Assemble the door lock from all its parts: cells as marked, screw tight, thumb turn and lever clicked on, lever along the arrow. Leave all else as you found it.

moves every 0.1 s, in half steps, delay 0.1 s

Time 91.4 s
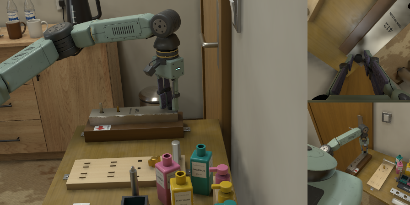C524 R506630531500600500428500569030e424584564

R500500500500394500500
R500500500500394500500
R500500500500396500500
R500500500500394500500
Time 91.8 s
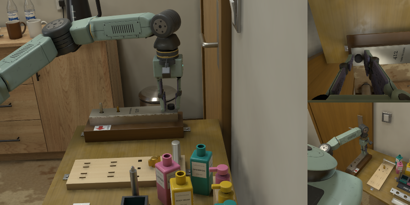C524 R506630531500600500400500500030e423581563

R500500500500396500500
R500500502500396500500
R500498500500394500500
R500498500500392498500
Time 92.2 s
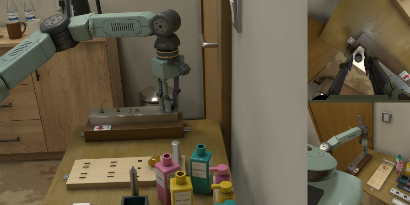C524 R506630531499600500428500431030e422578563

R500500500500396500500
R500500500500394500500e498492498
R500500500500394500500e500502502
R500500500500394500500
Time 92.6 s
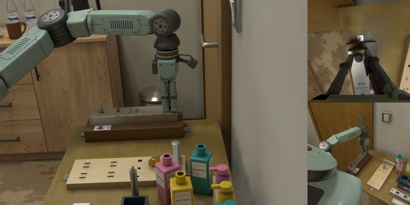C524 R507630531500600500497500400030e422574562

R500500500500394500500e499490496
R500500500500396500500e502504500
R500500500500394500500
R500500500500396500500e500494498
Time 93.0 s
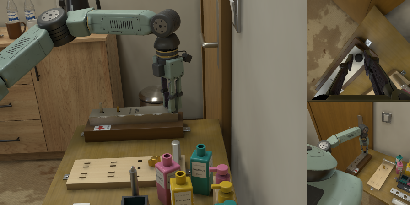C524 R507630531500600500567500426030e422574562

R500500500500396500500e501508504
R500500500500396500500
R500502500500394500500e500500500
R500498498500400500480e502508502
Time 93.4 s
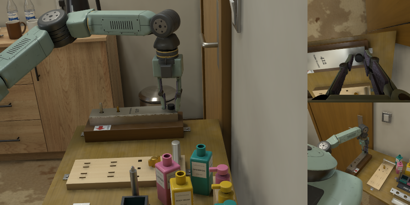C524 R507630531500600500600500494030e421574562

R500500498500432500500
R500502502500468500500
R500500500500488500500
R500500500500504500500
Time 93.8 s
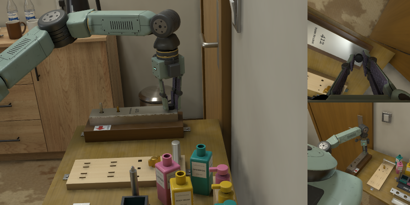C524 R507630531500600500590500544021e422574562

R500500500500544500500
R500500500500582500500
R500500500500602500500
R500500500500606500500
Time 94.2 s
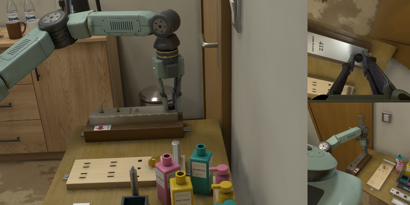C524 R507630531500600500599500516020e422576562

R500500500500606500500
R500500500500606500500
R500500500500604500500
R500500500500606500500
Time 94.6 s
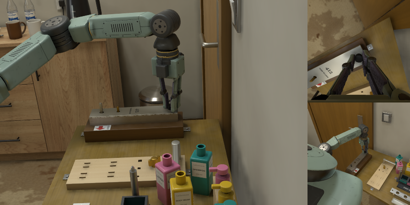C524 R507630531500600500582500443020e423580563

R500500500500606500500
R500500500500604500500
R500500498500606500500e504522503
R500498498500606500500
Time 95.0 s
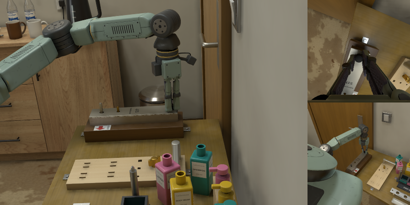C524 R507630531500600500520500402020e423583564

R500498498500606500500
R500498498500606500500
R500498498500606500500
R498498498500606500500e500490498
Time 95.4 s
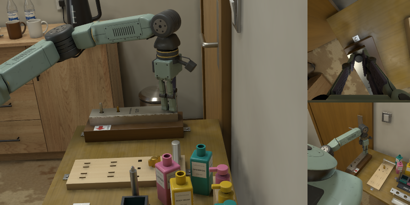C524 R507630531500600500446500416019e424587564

R498498498500604500500
R498498498500606500500
R498498498500606500500
R498498498500608500500
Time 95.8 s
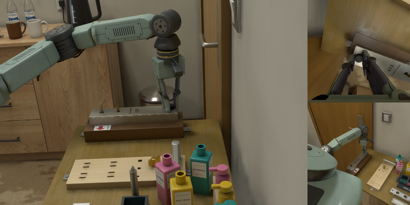C524 R507630531500600500403500477019e424587564

R498498498500606500500e498498500
R498498498500606500500e494480499
R498498498500606500500
R498498500500606500500
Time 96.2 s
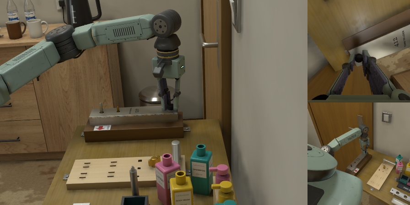C524 R507631531500600500415500552019e424586564

R498498500498604500500
R498498500498596500500
R498498500500562500500
hold
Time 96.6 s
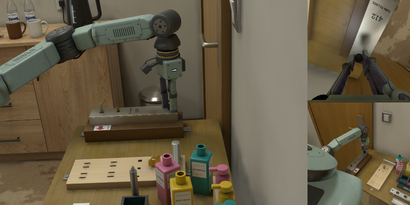C524 R507631531500600500473500596019e425588564

R498498500500504500500
hold
hold
hold
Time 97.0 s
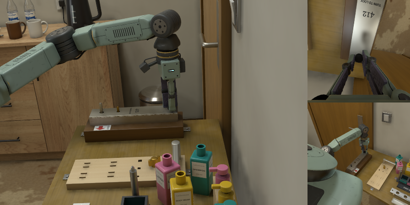C524 R507631531500600500484500599019e425588564

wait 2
R498498500500504500510
R498498500500510500509
hold
R500500500498494500500
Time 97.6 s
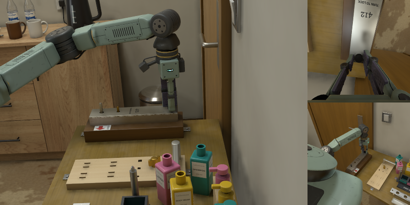C524 R506630531500600500489500599029e425588564

R500502500498456500500
R500500500500418500500
R500500500500398500500
R500500500500396500500
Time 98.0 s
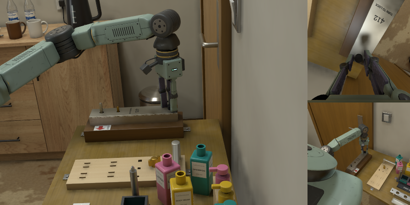C524 R507630531500600500451500587029e424587564

R500500500500396500500
R500500500500394500500
R500500500500394500500
R500500500500396500500
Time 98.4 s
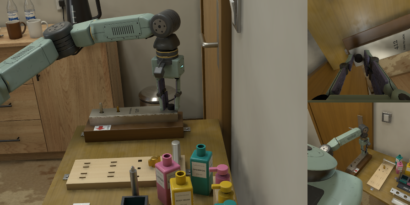C524 R506630531500600500404500529029e424584564

R500498500500394500500
R500500500498396500500
R500500500500394500500
R500500500500394500500
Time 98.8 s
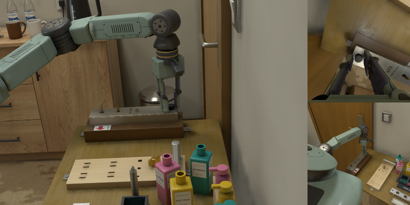C524 R507630531500600500411500454029e423581564

R500500500500394500500
R500500500500396500500
R500500500500396500500
R500500500500396500500
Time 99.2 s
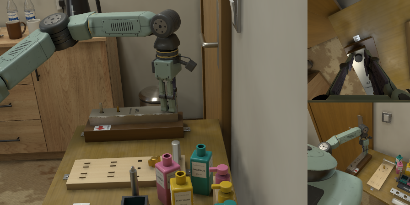C524 R507630531500600500469500405029e422577563

R500498500500396500500
R500498500500394500500e500498500
R500500500500396500500
R500502500500396500500
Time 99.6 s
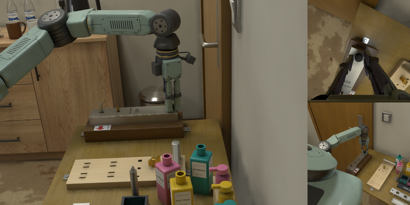C524 R506630531500600500543500410029e422574562

R500500500500394500500e500504502
R500498500500394500500
R500502500500396500500e500498498
R500500500500396500500e500502500
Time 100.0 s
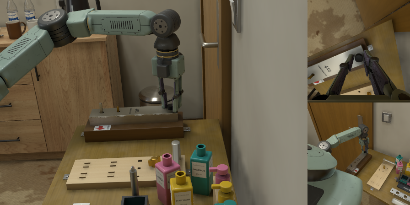C524 R507630531500600500594500466029e422574562

R500500498500394500500e500506502
R500500500500400500481
R500500500500432500500
R500498500500466500500
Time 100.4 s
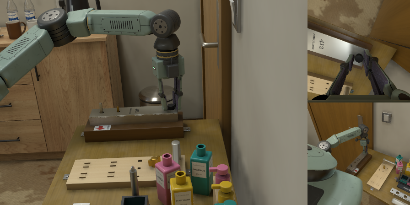C524 R506630531500600500593500537024e422573562

hold
R500500500500504500500
R500500500500544500500
R500500500500582500500
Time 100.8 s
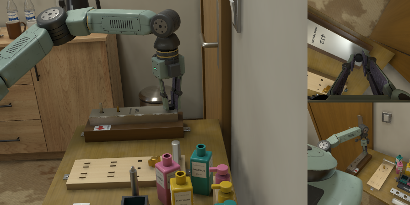C524 R507630531500600500591500540020e421572561

R500500500500602500500
R500500500500604500500
R500500500500606500500
R500500500500606500500e505528507
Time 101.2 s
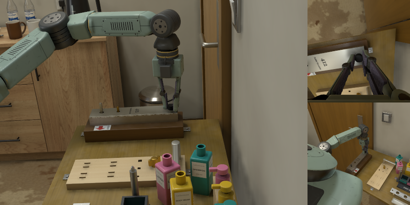C524 R507630531500600500595500469019e422576562

R500500500500604500500
R500500500500606500500
R500500500500604500500
R500500500500606500500
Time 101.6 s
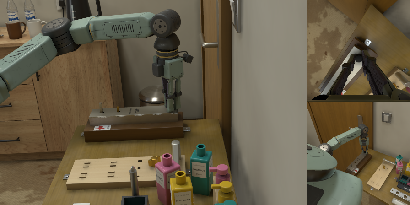C524 R507630531500600500547500412019e423581564

R500500498500606500500
R500500498500604500500
R500500498500604500500
R500500498500606500500
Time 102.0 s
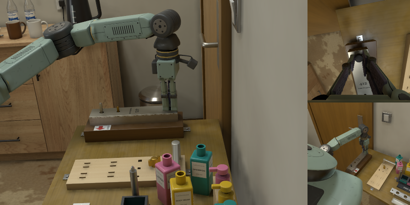C524 R507630531500600500472500404019e424584564

R500500498500606500500
R500500498500606500500
R498500498500604500500
R498500498500606500500e496490501
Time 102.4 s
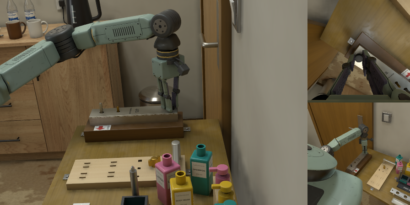C524 R507630531500600500413500451019e424587564

R498500498500606500500
R498498498500604500500
R498498498500604500500
R498498498500606500500
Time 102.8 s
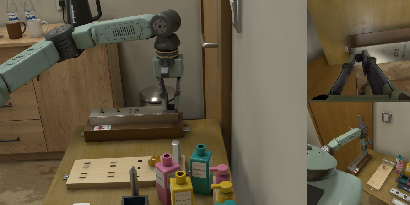C524 R507630531500600500403500524020e424586564

R498500498500608500500e500490498
R498500500500606502500e494484499
R498500500500608502500
R498500500500602500500
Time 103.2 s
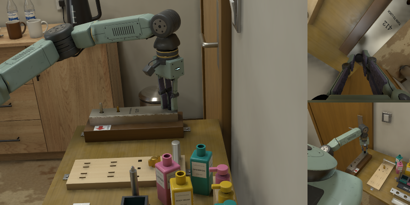C524 R507630531500600500447500585020e424586564

R498500500500564500500
R500500500500526500500
hold
hold
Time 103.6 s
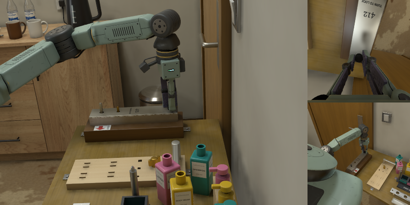C524 R507630531500600500483500598019e424587564

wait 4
R498500500
hold
hold
R498500500500502502514
hold
R500500500500500500500
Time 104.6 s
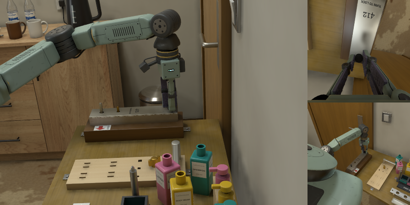C524 R506630531500600500484500599024e424587564

hold
hold
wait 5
R500486500
R498472500
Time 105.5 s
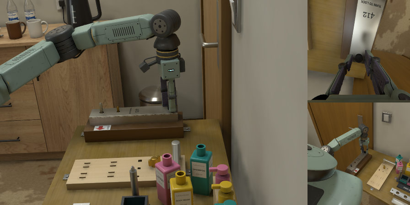C524 R507630531500600500483500599034e424587564

R497464494500494498500
R496470486498484498500
R492478469492466497500
R486484451487448494514
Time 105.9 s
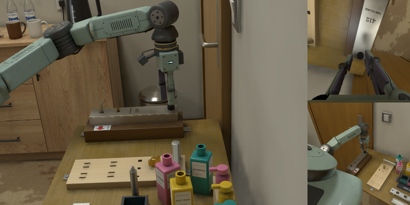C524 R506624529501600499475502597034e424584564

R482492438483432494500
R479496430479424495500
R478498426477420497500
R478498426476420499500
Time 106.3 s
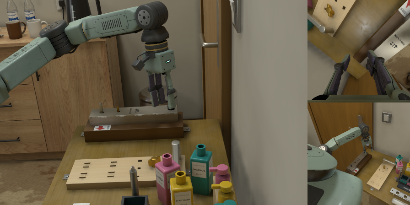C524 R502622516509599488432515572048e421583566

R478500424472420504500
R477500428470422504500e479488509
R477500426469420506500e479488509
R477498428467422508500e483490506
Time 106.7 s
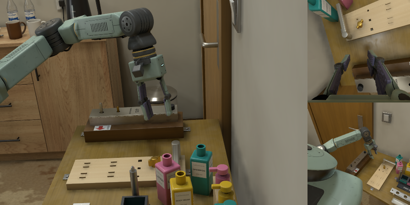C524 R497622500518596477404522519048e417582568

R478500426465424512500
R479502428465426512500
R482506436467436512500
R485512447471446512500
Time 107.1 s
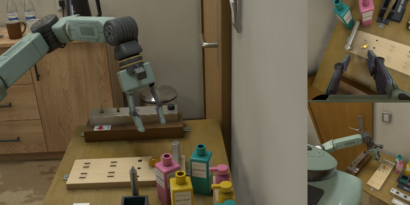C524 R492622484526590466408512462048e414579569

R490522467479464509500
R494526483489482505500
R497522492494492503500
R500516498
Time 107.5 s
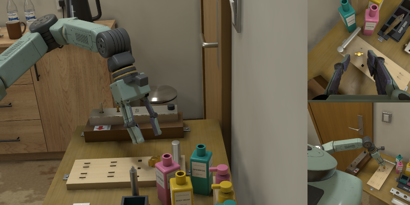C524 R490626478529587461419500441048e412579570

R500508500
hold
hold
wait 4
R504510498
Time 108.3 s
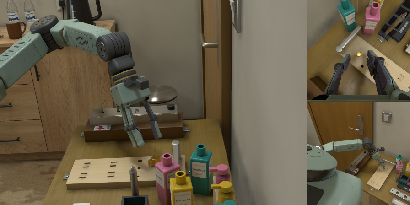C524 R490628478529587461420500440048e413580570

R507522493
R512536486
R514546482
R512542482500498500500
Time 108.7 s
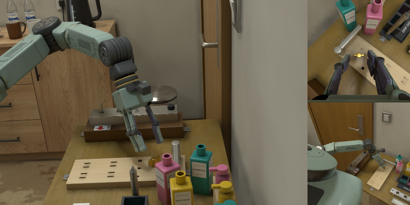C524 R491632476529587461420500441048e415581569

R508532487
R505520491
R503512496500500500477
R502506498
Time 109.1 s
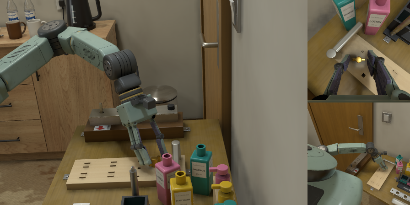C524 R493640473529587461420500440048e419583567

R502504500
hold
R500502500
hold
